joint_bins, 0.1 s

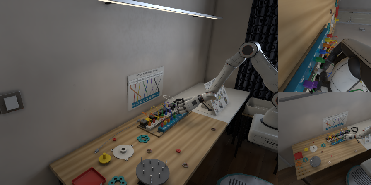R joints 8 36 121 -44 -58 -29, 700 63 81, 82 -4 -57, 6 100 1, 1, tips 25 49 155, 26 80 158, 9 64 89, -14 61 79, -31 60 72. Torso joints 536. Base. Camera 191 1267 717, 57 -75 -35, -80 -61 1

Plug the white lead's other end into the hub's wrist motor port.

128 131 129 134 124 122 0 128 128 128 128 128 128 128 128 128 128 128 128 128 128 128 128 128 128 128
